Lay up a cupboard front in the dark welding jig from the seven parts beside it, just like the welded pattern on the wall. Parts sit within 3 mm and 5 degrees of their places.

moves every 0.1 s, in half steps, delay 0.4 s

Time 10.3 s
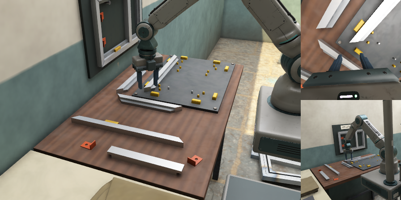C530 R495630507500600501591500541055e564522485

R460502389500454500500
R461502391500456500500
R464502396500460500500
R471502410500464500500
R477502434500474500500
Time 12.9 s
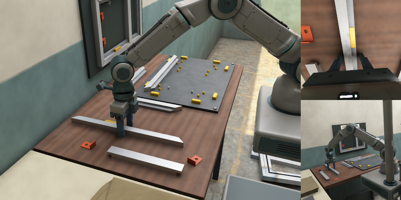C530 R476643454500600500539500592055e549539466

R500492500
R500480500
R501458502
R505438505500498500500
R518432519500490500500
R544444540500480500500
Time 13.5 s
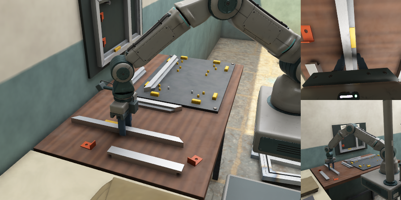C530 R476643453500600500538500592035e549539466

R565464562500470500500
R580480576500464500500
R585492581500462498500
R587496582500460498500
R587498582500460498500
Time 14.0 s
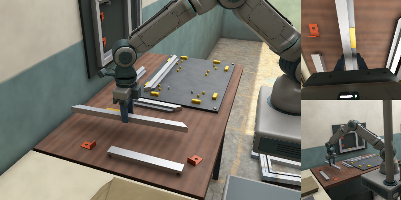C530 R479632456500600500534500594035e556530469

R587498582499460498500
R587496582499462498500
R587496582500460500500
R587496582500460500500
R589498582500460498500
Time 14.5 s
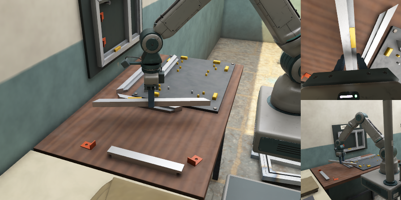C530 R499629475500600500501500600035e570517481

R586498584500462498500
R587498582500460500500
R587496582500460500500
R589498582500460498500
R587498582500462498500
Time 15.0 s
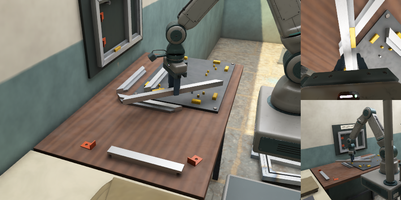C530 R523629497500600500463500593035e585509491

R587498582500460500500
R586500584502460500500
R589506582502460500500
R583510579500462498500
R577516573500466500500
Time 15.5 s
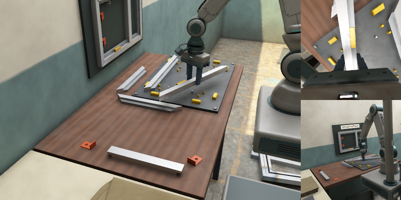C530 R546629517500600500433500574035e598505497

R562516559500472500500
R544514540502480500500
R524506520502488499500
R511502507
hold
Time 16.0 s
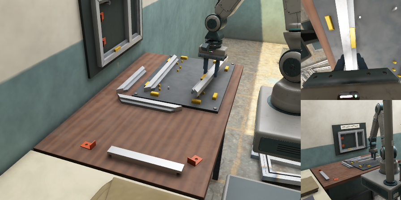C530 R566631537500600500412500548035e608504503

R500498500
hold
R500500500
R500504500
R499510498
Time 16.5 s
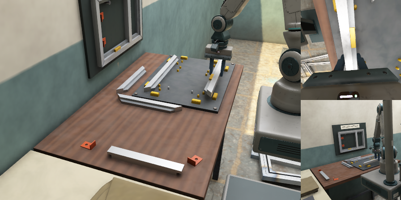C530 R573633543500600501408500539035e609504506

R499516498500502502500
R499520496
R500522498
R500520498
R500516500
R500512500
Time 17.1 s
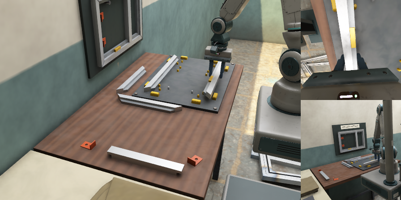C530 R572636542500600501408500539035e608505508

R500508500
hold
hold
R500500500500500500512
hold
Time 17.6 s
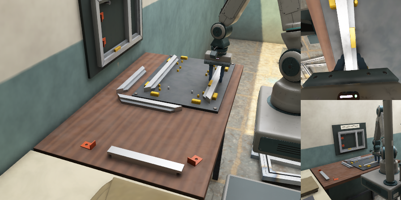C530 R573641542500600501408499540035e606507512

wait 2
R500498500
R500486500
R500470500
R498454493
R493446480500502500500
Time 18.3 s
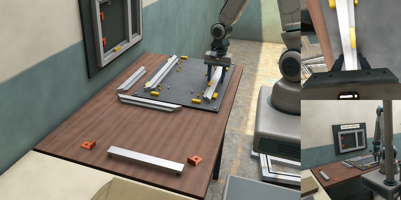C530 R573641542500600500408499540047e605507512

R480454448500504500500
R470470414500506500500
R463488394498508500500
R460498387498508500500
R461502385498508500500
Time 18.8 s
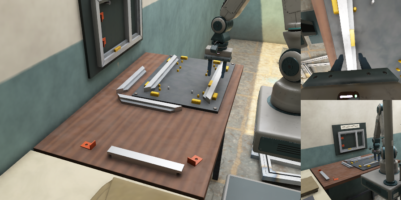C530 R572633541500600501408499540047e609504505

R459502383500508500500
R461502383500508500500
R461502383498508500500
R461502383498508501500
R459502383498508501500
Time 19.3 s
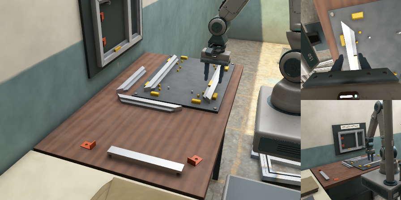C530 R563630516500600500411500546047e610501492

R459502383498508500500
R459502383498508500500
R461504383500510500500
R461504383500508500500
R461504383498508500500
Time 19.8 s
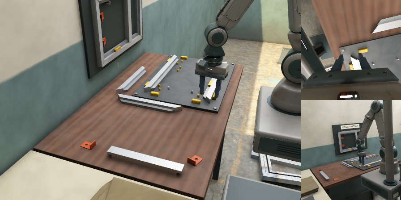C530 R553630487499600501415499552047e605501486

R461502385498508500500
R461502385500510502500
R461502385500510502500
R461504385498508500500
R462504387498508500500
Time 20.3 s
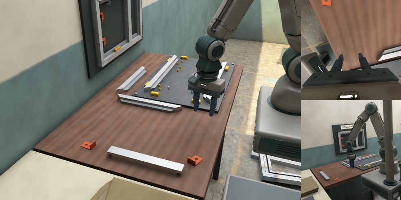C530 R543631458500600501418500558047e593504480

R463504394500508500500
R469502403500506502500
R477502428500504502500
R485500455500504500500
R493500480
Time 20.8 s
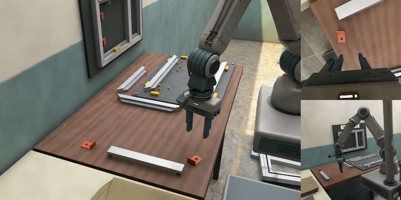C530 R533631429500600500423500564047e580511468

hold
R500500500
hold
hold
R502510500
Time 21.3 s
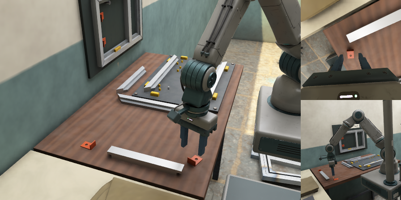C530 R528631413500600501426499567047e573516460

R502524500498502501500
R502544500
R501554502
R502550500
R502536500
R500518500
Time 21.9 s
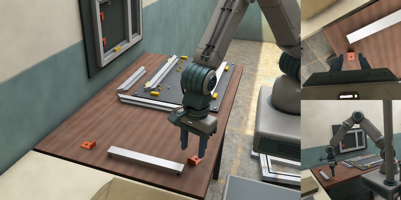C530 R528635412499600500427499568047e572517459

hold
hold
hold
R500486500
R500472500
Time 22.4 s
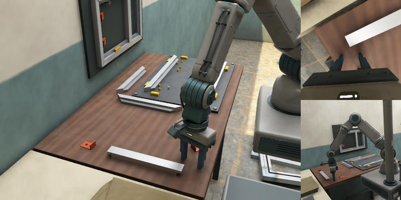C530 R528644413499600500427500568047e568521457

R500450502500502500500
R502438509500506500500
R506442524500518500500
R512462544500532500500
R515486564500544500500
R518500568500548500500
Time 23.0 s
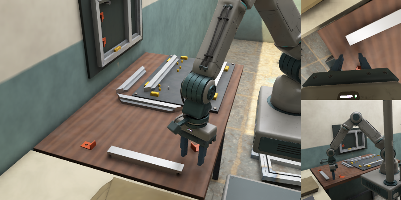C530 R528639413499600500427500568047e570519458

R515506557500540498500
R509506537502526499500
R504502516502512500500
R503500505
hold
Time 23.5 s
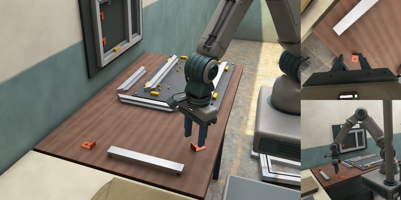C530 R531631424499600500449500586047e580511464

hold
hold
R500512500
R500526500
R500544502500500498500
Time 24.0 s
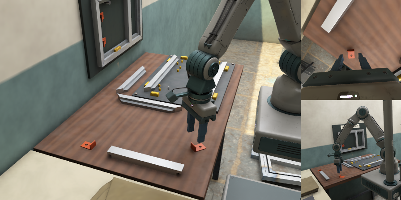C530 R532631429499600501460499591047e581510465

R500554500
R500550500
R500536500
R500518500
hold
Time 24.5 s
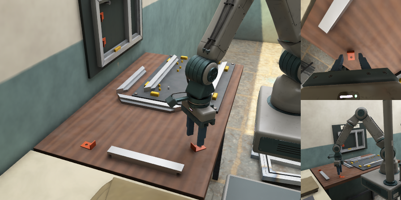C530 R532635429499600501459499591047e578512464

R500500500
hold
hold
R500500500500500500460
R500498500500500500460
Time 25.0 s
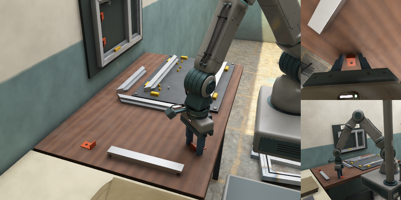C530 R532644429500600501460499591047e573516461

R500498500500500500470
hold
R500494502
R500482502
R501462502
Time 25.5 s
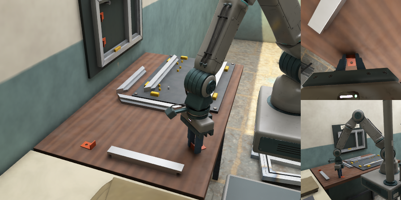C530 R532644429500600501460499591027e573516461

R501442504
R502436525498494500500
R504448559498484500500
R509468589500476500500
R512484608500472500500
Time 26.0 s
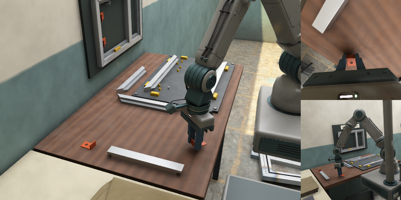C530 R532639429500600501460499591027e575514462

R512494616500470498500
R512500618500470498500
R512500618502470500500
R513500619502470500500
R513500621500468500500
